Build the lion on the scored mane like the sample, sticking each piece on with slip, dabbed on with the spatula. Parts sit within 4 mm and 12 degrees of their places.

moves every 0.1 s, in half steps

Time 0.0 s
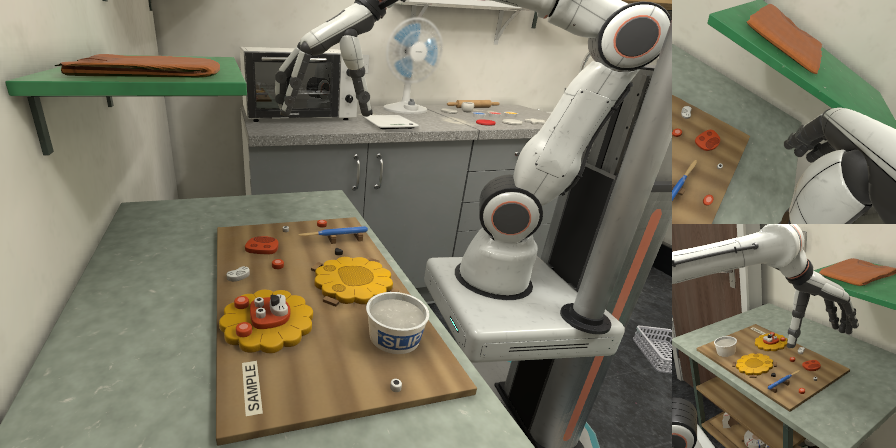C526 R497538461500600499401500489136t521485675i530648677m506649678r482650673l460647646e624502441

hold
B495500500
B483500500
B468500500
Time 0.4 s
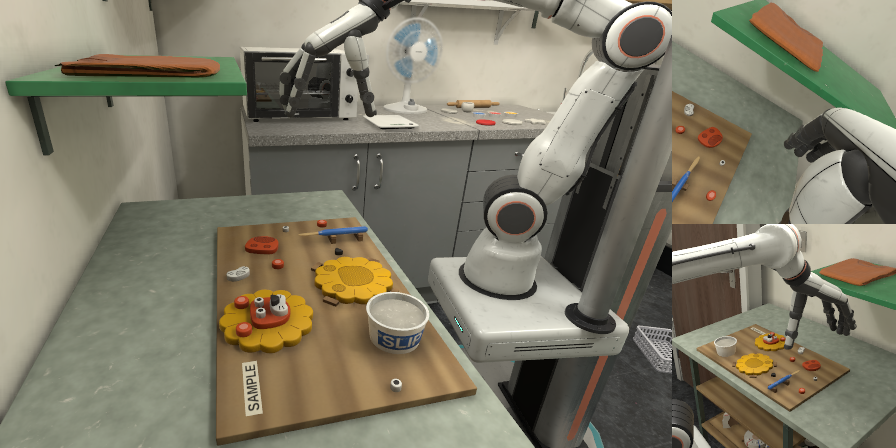C526 R501539462501600499401501489136t521485675i530649677m506649678r482650673l460647646e627502442

B455500500
B448500500
B448500501
B453500501
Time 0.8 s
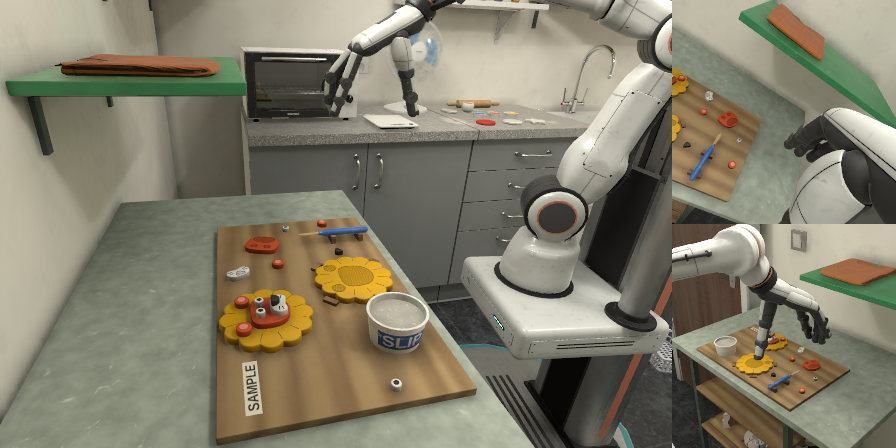C526 R524538464500600499401500489136t521484675i530648677m506649678r482650673l460647646e648502444

B463500500
B478500500
hold
hold
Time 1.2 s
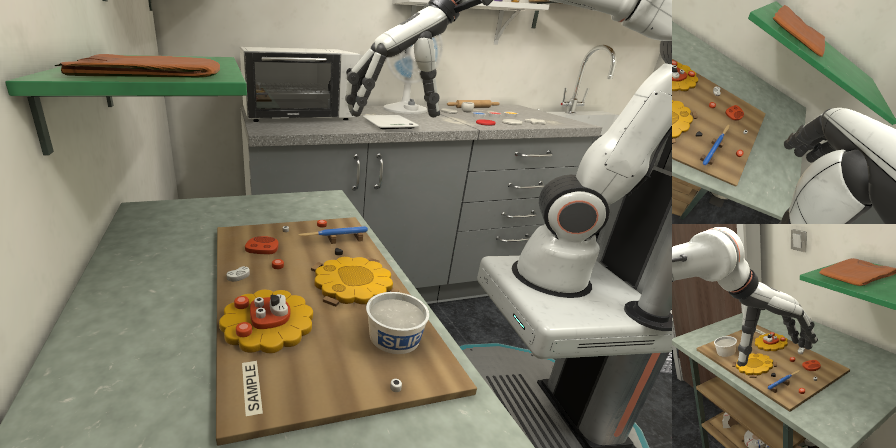C526 R532538465499600499401499489136t521484675i530648677m506649678r482650673l460647646e659502445

hold
hold
R502498501
hold
hold
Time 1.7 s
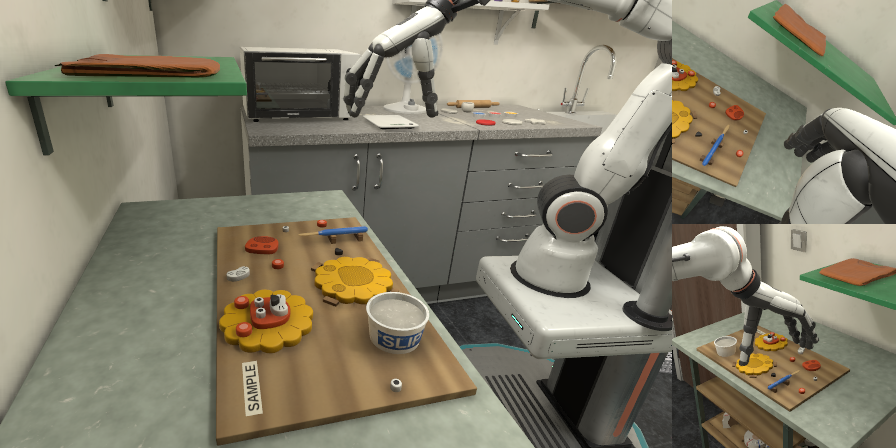C526 R532538465500600499401500489136t521484675i530648677m506649678r482650673l460647646e659502445

hold
Rr500499500
Ri501500500m501500500r500478502l501493503
Ri503500500m502500500r501439488l503462509
Ri503500500m503500500r503414448l509419487
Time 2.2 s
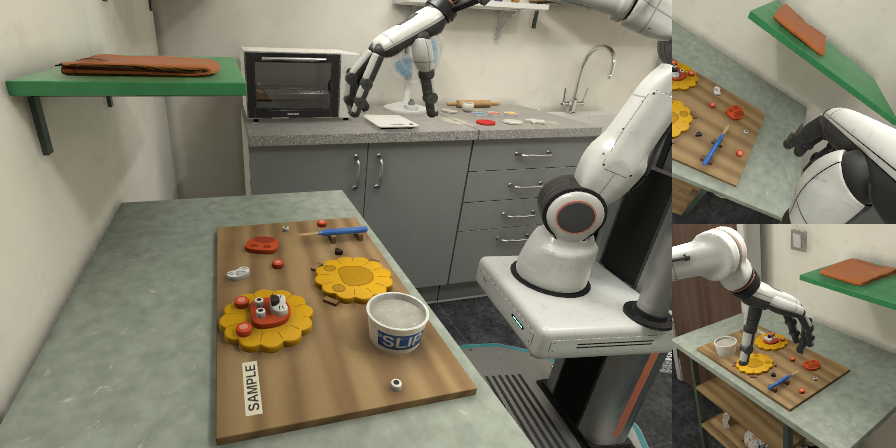C526 R532538465500600499401500489136t521484675i532648677m507649678r483602667l462619654e659502445

Rr503436425l509419447
Rr502474440l505454435
Rr501498473l502492455
Ri501500500l501501487
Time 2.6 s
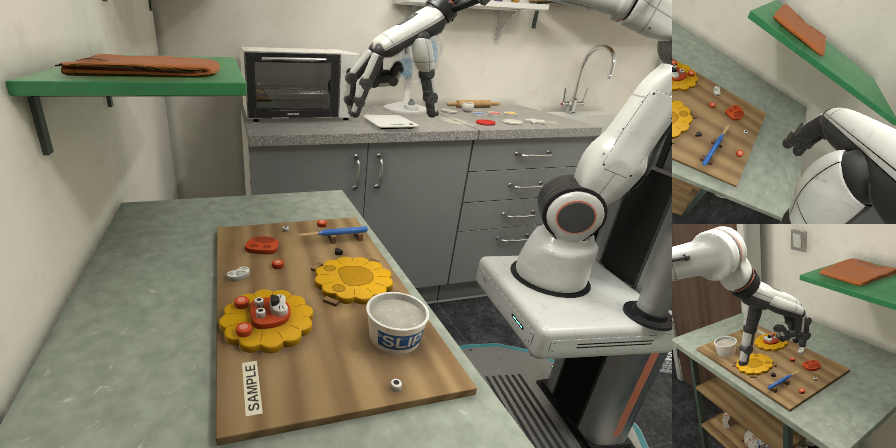C526 R532538465500600499401500489136t521484675i533648677m509649678r486557596l470554588e659502445

Rt500501500i501496501m500498500r500501497l501502495
R497502497500504500500t500507501i500490501m500493500l500501497
R494506493500508500500t500512501i500486501m500488500r500500499
R493510490500512500500t500515501i500489500m500488500
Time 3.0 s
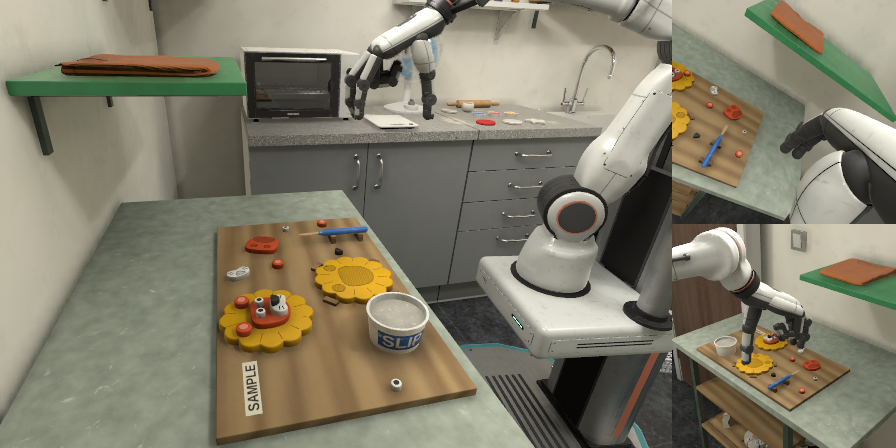C526 R531540464500600499400500493122t522494676i534635678m509639678r486557594l469555585e659502446

R492512490500516500500t500513500i500489500m500488500
R491512485500518500500t500512500i500490500m500488500
R490514482501520503500t500513500i500489500m500488500
R489516482501520503500t500513500i500489500m500488500
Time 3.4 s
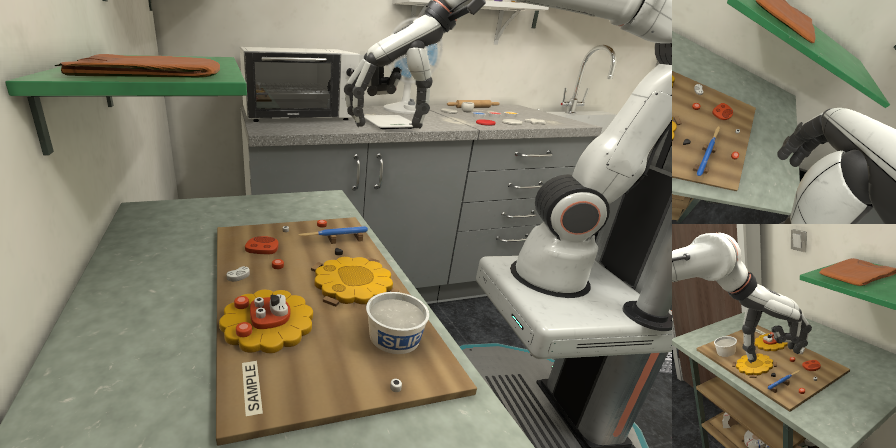C526 R529543460500600499400500508090t522511677i534622678m509624678r486557594l469555585e661502449

R488514483500520500500t500511500i500489500m500488500
R486516483500522500500t500510500i500489500m500488500
R487518481500522500500t500509500i500488500m500488500
R489518482500522500500t500509500i500488500m500488500
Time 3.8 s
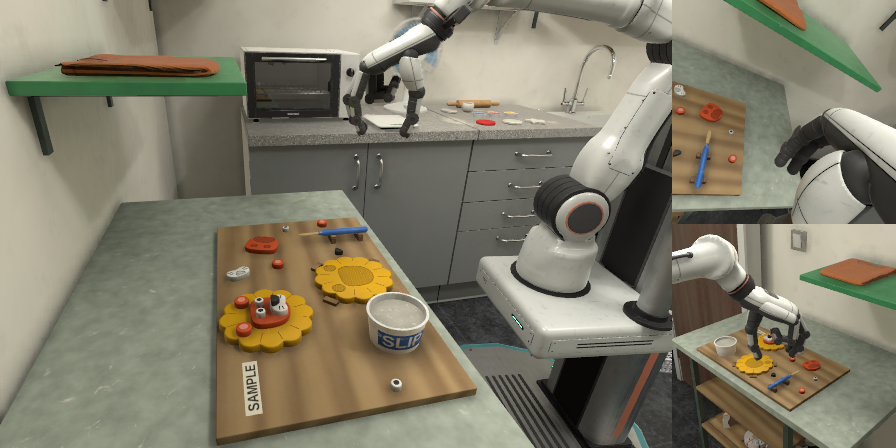C526 R526547456500600499403500525062t522524677i533606678m509608678r486557594l469555585e661502454

R489518482499522502500t500509500i500487500m500488500
R487518481499522502500t500509500i500487500m500488500
R487518481500522500500t500509500i500493500m500490500
R489516482500522500500t500510500i500496500m500495500
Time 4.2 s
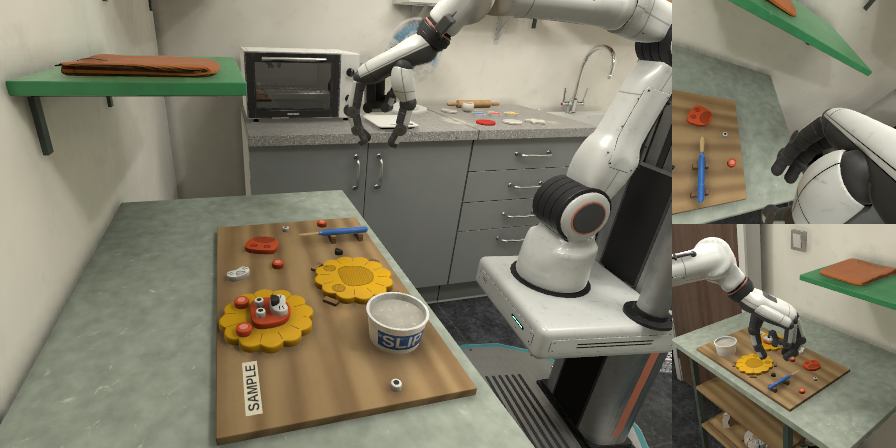C526 R523551452500600499409500541037t522535677i534593678m509594678r486557594l469555585e657501457

R489516482500522500500t500501499i500497499
R486518483500522500500t501511497i499492498m500493498r500500497l501500497
R486518483501522498500t500502500i500500499m500499500r500501500l501500500
R489518482501522498500t500506500i500498500m500498499r500500499l501500499
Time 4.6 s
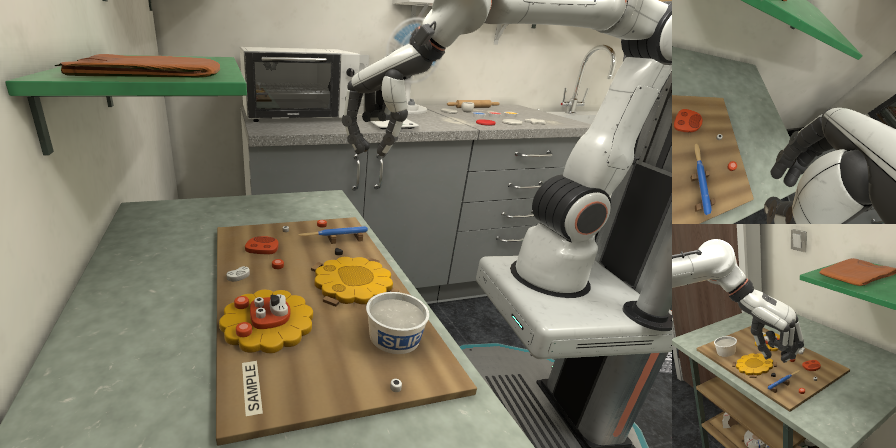C526 R520555448500600500418500557026t522542676i533589677m509590677r486557593l470555584e651499459

R487518481500522500500t499495502i501504501m500503501r500500502l500500501
R487516481500522500500t499499500i500501500m501500500r500500501
R489518482500522500500t499499501i500503501m500501501l500500501
R489518482500522500500t500501500
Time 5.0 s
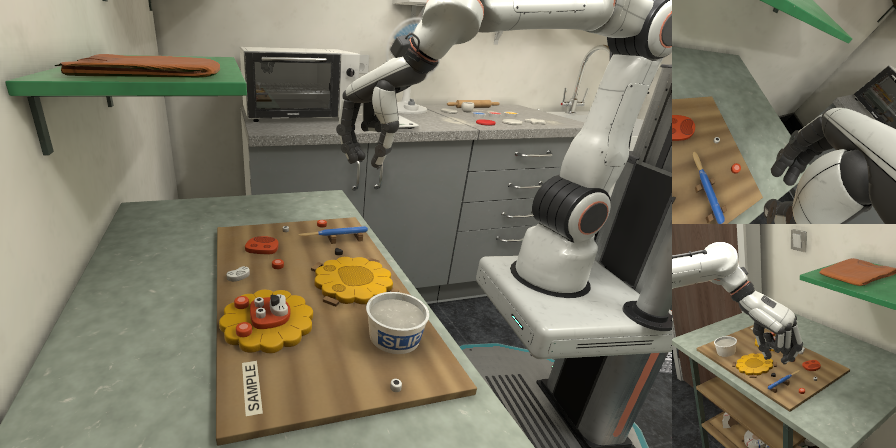C526 R517559444499600500429500570029t521541677i533592678m509591678r486557594l470555585e643497459

R488518483500522500500i500501500
R488518483500522500500
R488518483498522499500
R488516483498522499500
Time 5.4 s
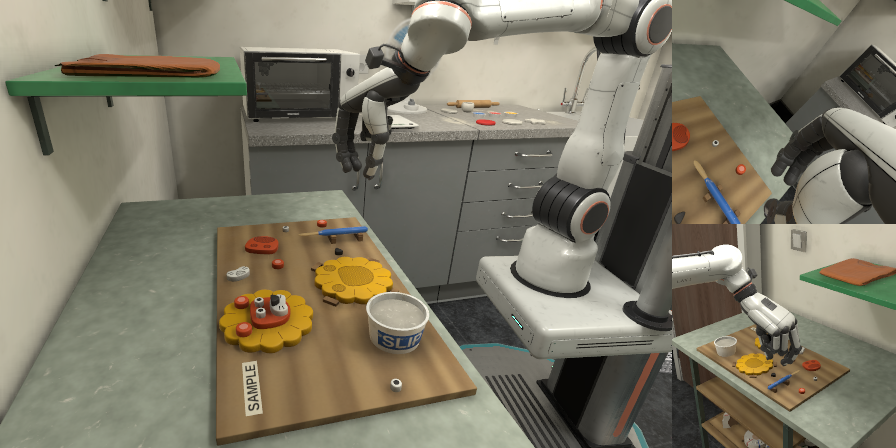C526 R515563440499600499443500582029t521541676i533592678m509592678r486557594l470555585e635496456

R488518483501522498500
R487520481501522498500
R489522482500522500500
R489522482500522500500
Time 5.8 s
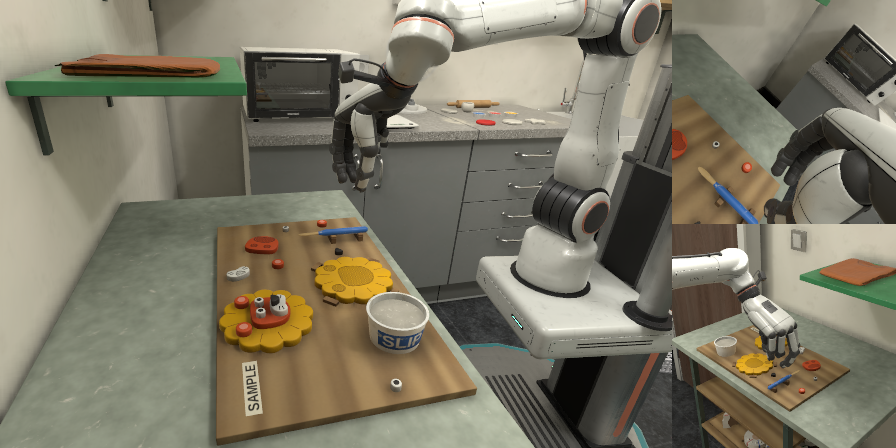C526 R512567436500600500458500591029t521541676i533592678m509592678r486557594l470555585e625496452

R488524483500520500500
R491534487498518499500
R492542488498518499500
R493542490500514500500
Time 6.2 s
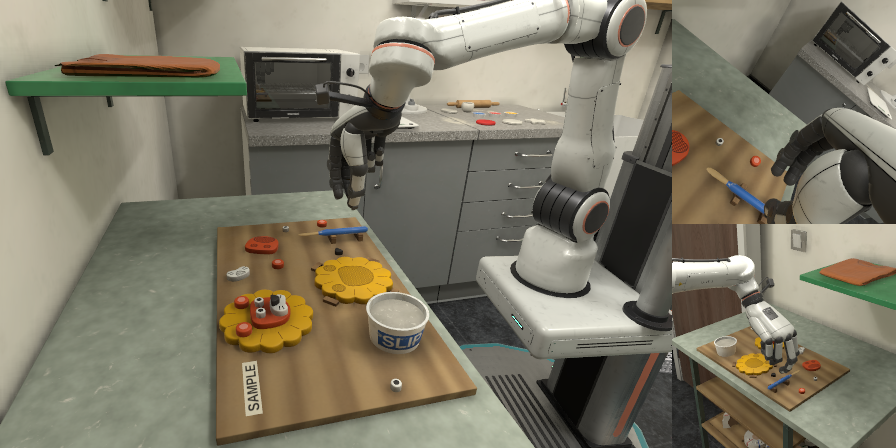C526 R509575432500600500472500596029t521541676i533592678m509592678r486557594l470555585e617498448

R496536494500508500500
R499532497500506500500
R500528500
R500516500
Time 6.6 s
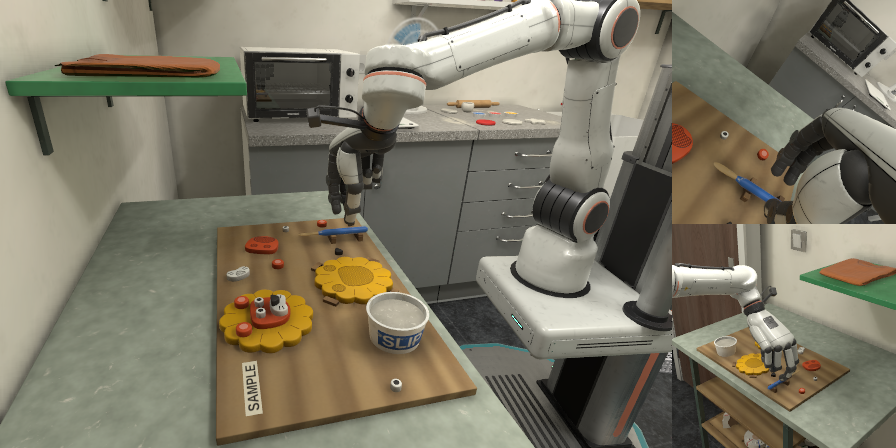C526 R509582432500600500475500597029t521541676i533592678m509592678r486557594l470555585e613498446

hold
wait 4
R503498503
hold
hold
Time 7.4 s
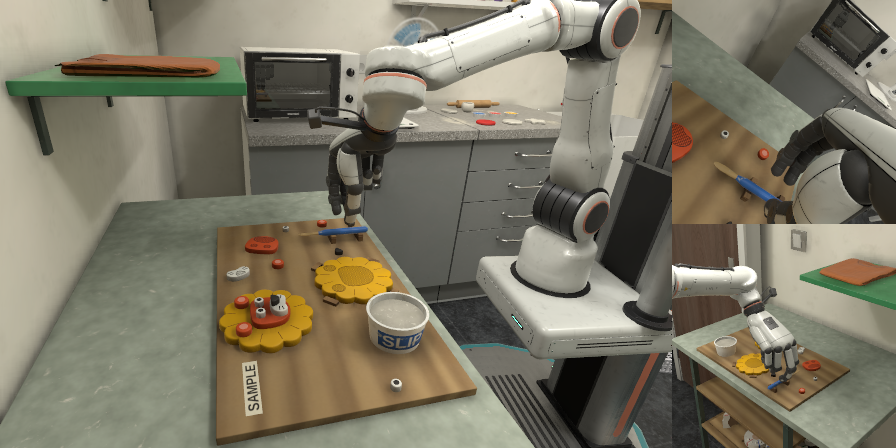C526 R509582432500600500475500597029t521541676i533592678m509592678r486557594l470555585e613498446

hold
R502512501498502499500
R502526501
R502532501
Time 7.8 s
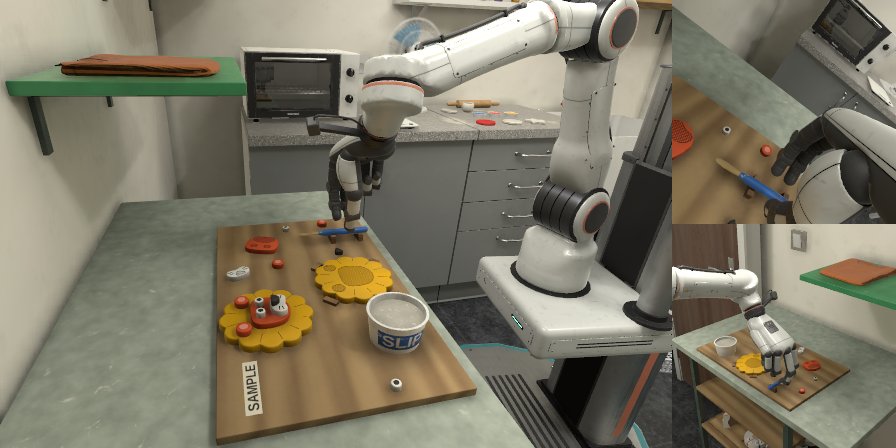C526 R509586432501600500476501597029t521541676i533592678m509592678r486557594l470555585e612499445

R502528501499500502500
R502520501
R501514503
R499506502
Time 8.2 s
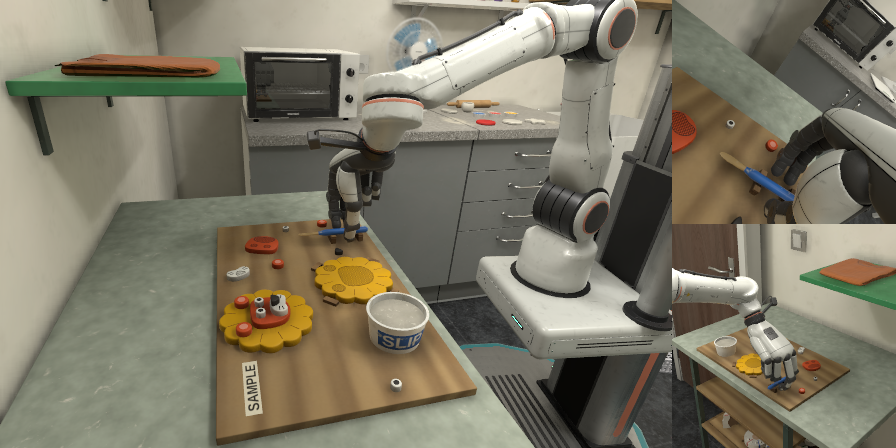C526 R509591432500600499476501597029t521541676i533592678m509592678r486557594l470555585e611499445

R500502500
R502500501
Rt500502500i500498500m500497500
Rt500505500i500496500m500495500
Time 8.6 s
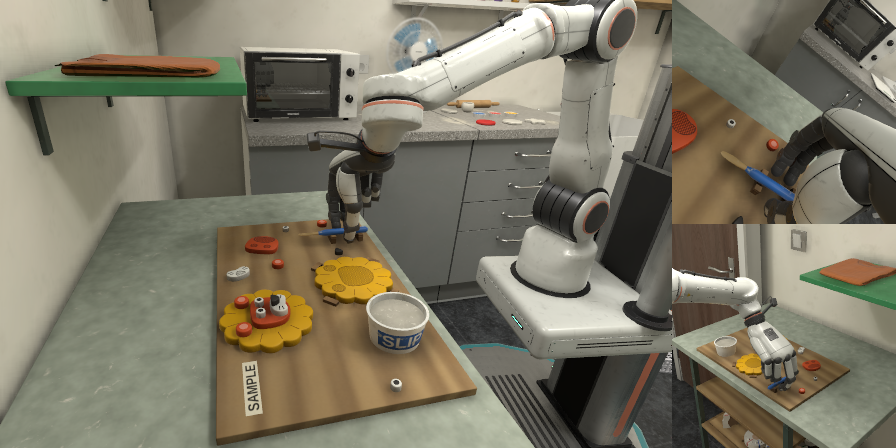C526 R509591432500600499476501597027t521542676i533591678m509590678r486557594l470555585e611499445

Rm500495500
Rt500504500i500496500m500494500
Rt500504500i500496500m500495500
Rt500504500i500496500m500494499
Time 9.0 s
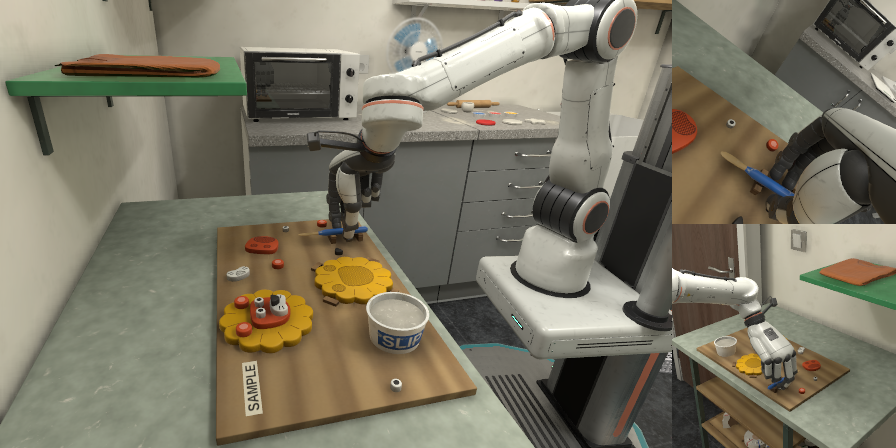C526 R509591432500600499476501597015t522548677i534586678m509583678r486557594l470555585e611499445

Rt500504500i500496500m500494499
Rt500504500i500496500m500495500
Rt500499500i500496500m500501500
Ri500496500
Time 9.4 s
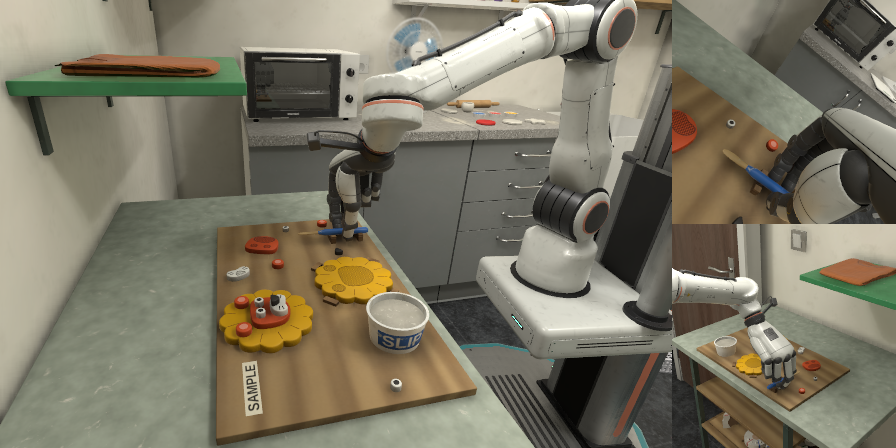C526 R509591432500600499476501597010t522549677i534581678m509581678r486557594l470555585e611499445

Rt500502499i500500499m500498499
Rt501518495i499495498m500491497r500500498l501500498
Rt503532488i498489495m499484493r500500496l501500496
Rt504540483i496482493m499481490r500500496
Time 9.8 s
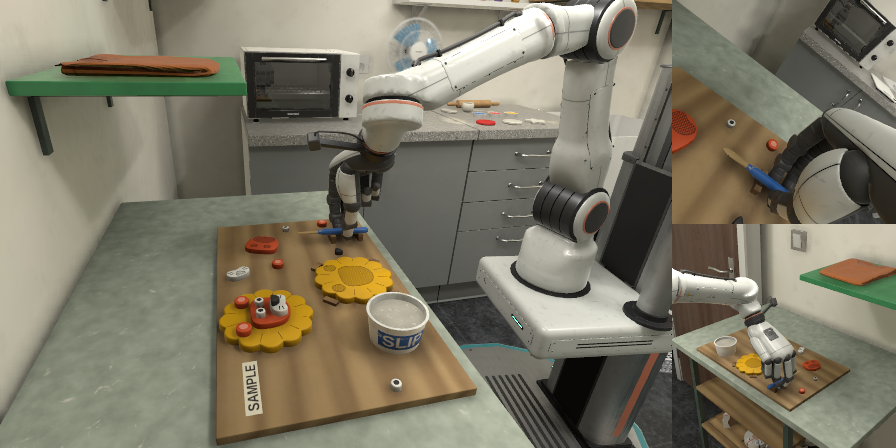C526 R509591432500600499476501597006t522553676i534581677m509579678r486557591l470556582e611499445

Ri496481492m498480490r500500496l501501496
Rr500500496l501501496
Rr500500496
Rr500501496l500501497
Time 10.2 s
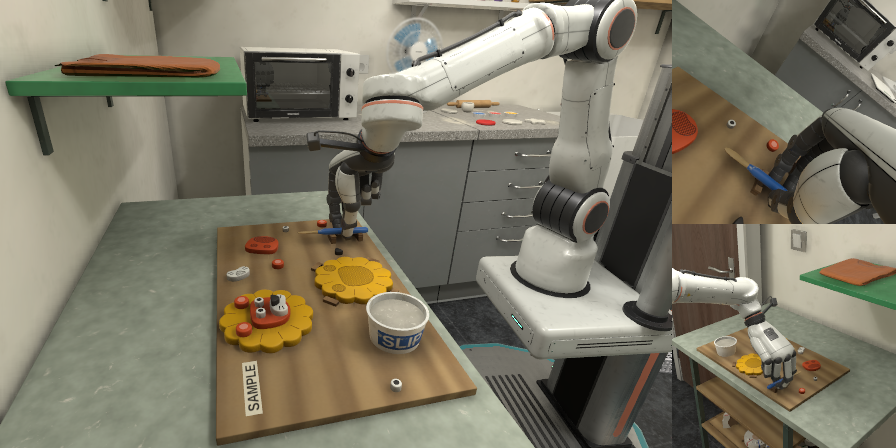C526 R509591432500600499476501597005t521553676i533581677m506579678r486557586l470557577e611499445

Rr500501496l500501497
hold
R502490501r499501496l500501497
R502480501
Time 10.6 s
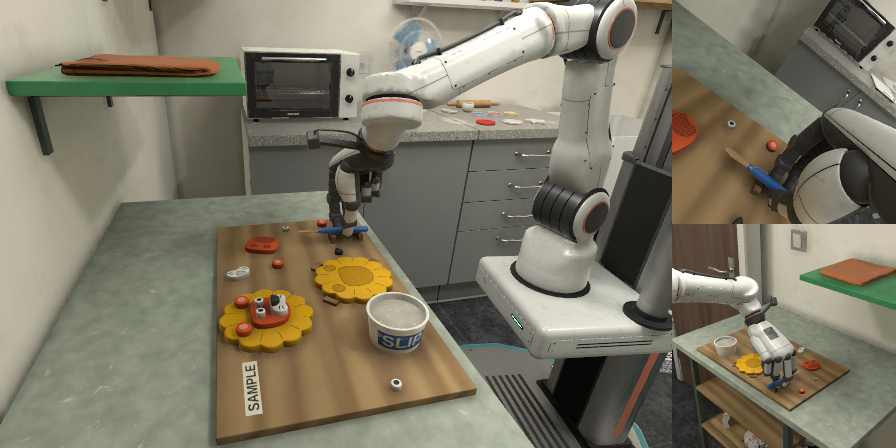C526 R509590432500600499476501597005t521553676i533581677m506579678r486558581l469558574e611499445

R504466502
R503450499501498498500t504537483r500502499l500501499
R502432490502494495500
R505420480504488491500
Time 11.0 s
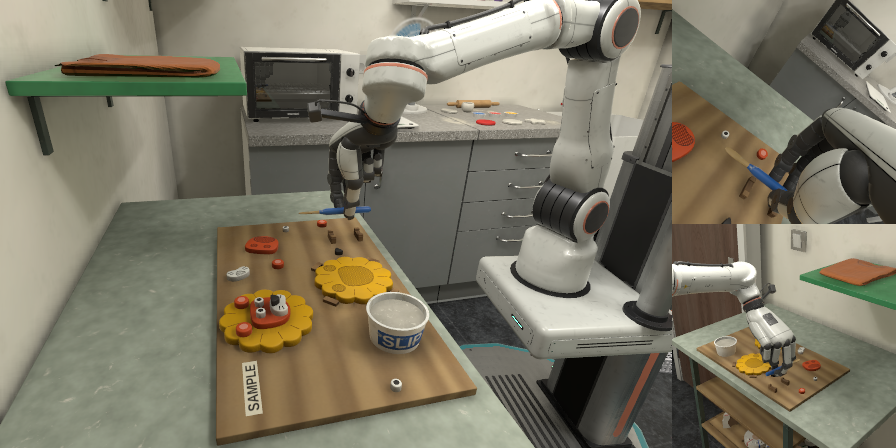C526 R509578430502600500473500596005t521553676i533581677m506579678r486560580l469559572e613498446

R508436468504480486500r499502499
R511456457506474483500
R511478450509472480500
R512490448509472480500
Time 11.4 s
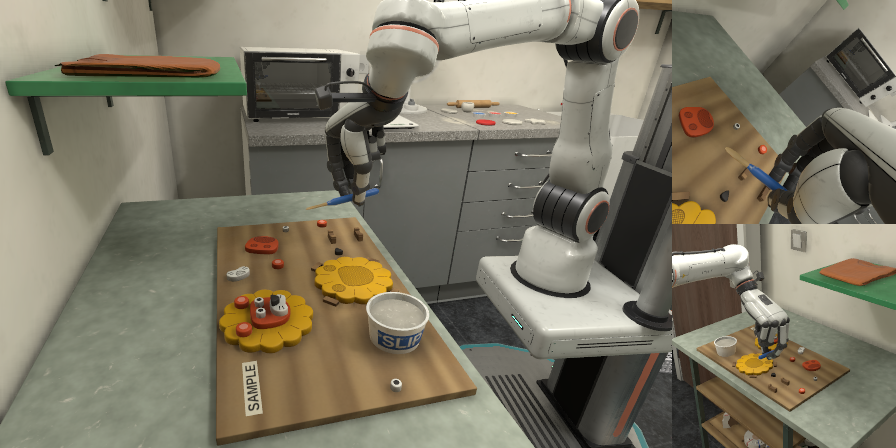C526 R512569420515599508455500589005t521553676i533581677m506579678r485561579l469559572e611499443

R511496450509472480500
R512496448511472481500
R514496449512472483500
R514496449512472483500
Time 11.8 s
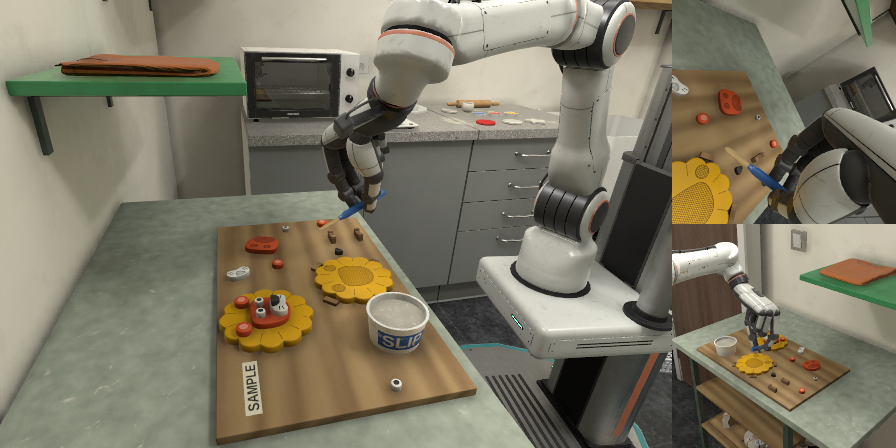C526 R515568410525594521436500577005t521553676i533581677m506579678r485561579l469559572e607501437

R514496449511472485500
R514496449513472486500t503536484m501480489
R516494450515474487500
R516496450515474487500
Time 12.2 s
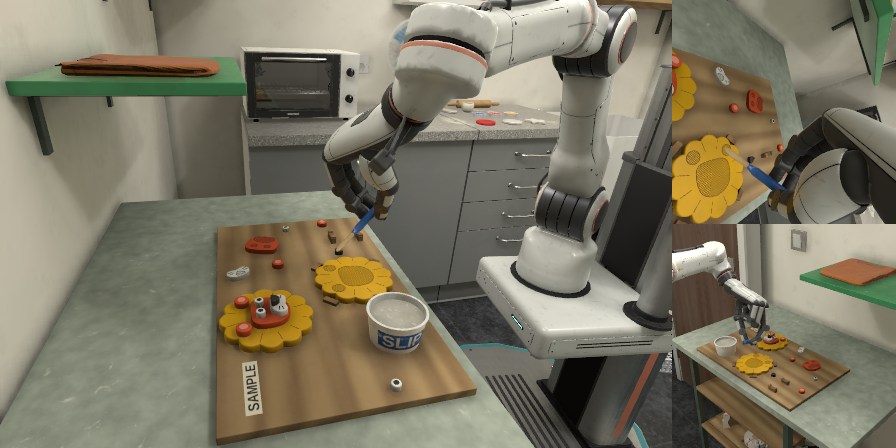C526 R519567399529588538421500562005t522553676i533581677m508579678r485561579l469559572e604504430

R517496448515472487500
R517496448517472488500
R519496449518472489500
R518496451518472490500
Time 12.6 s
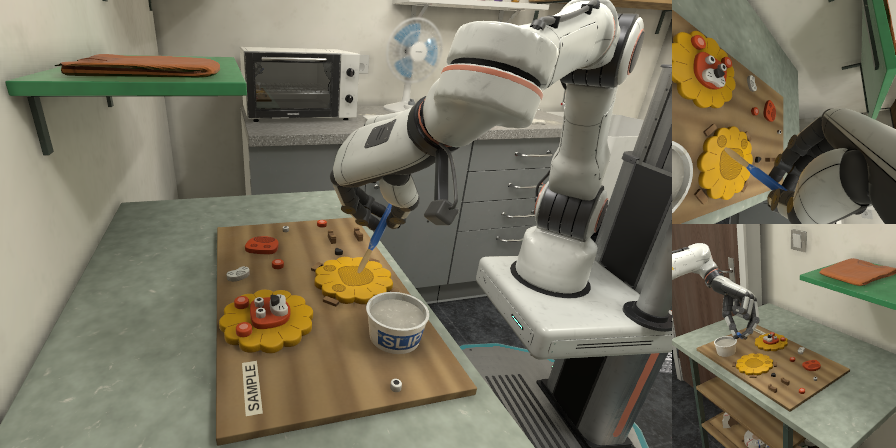C526 R522566388527579555410500543005t522553676i533581677m508579678r485561579l469559572e603507422

R519496449517472492500
R518498451519472493500
R519498454518474495500
R519498458515478496500
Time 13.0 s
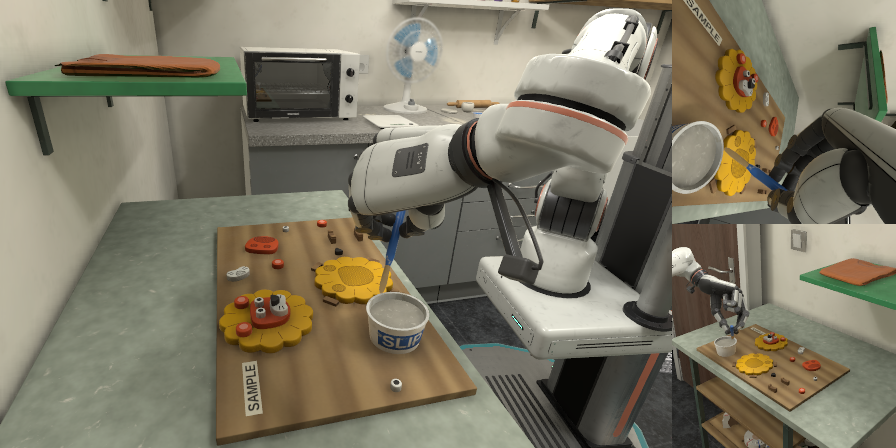C526 R525565377517569571403500523005t522553676i533581677m508579678r485561579l469559572e604510415

R515496467512482497500
R510498478510486498500
R504498491
hold
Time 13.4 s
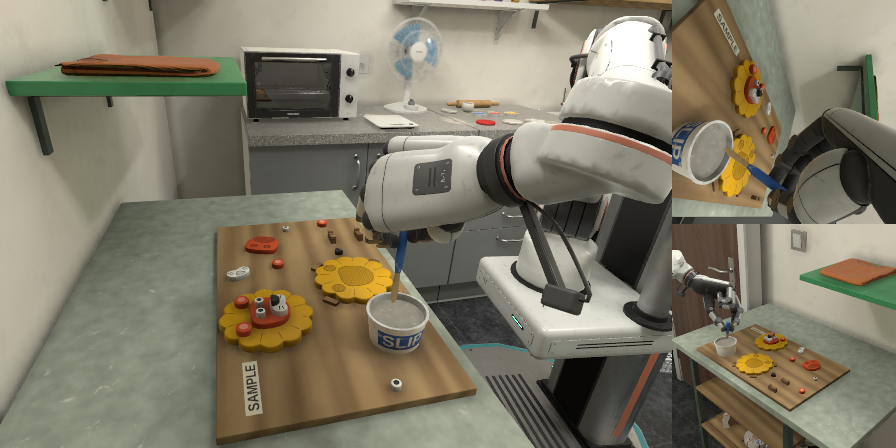C526 R527565373512564576401500515005t522553676i533581677m508579678r485561579l469559572e605511412

hold
hold
R510508502
R516516503
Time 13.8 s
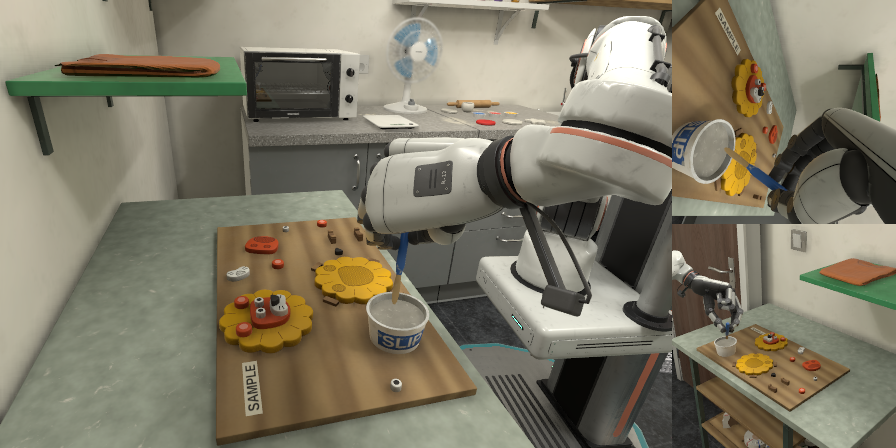C526 R528566373512564576401500516005t522553676i533581677m508579678r485561579l469559572e605511412

R512516503
R505514502
R501514503
R501512503
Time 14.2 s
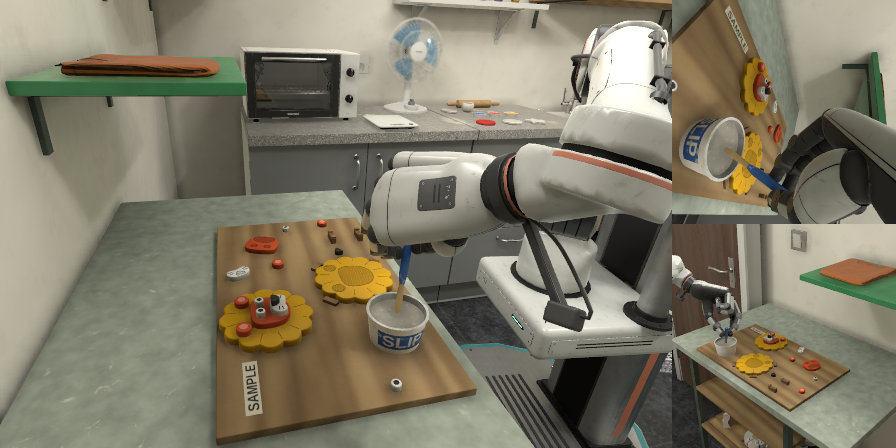C526 R528569374512564576401500516005t522553676i533581677m508579678r485561579l469559572e606511412

R501506503
hold
hold
R501490503
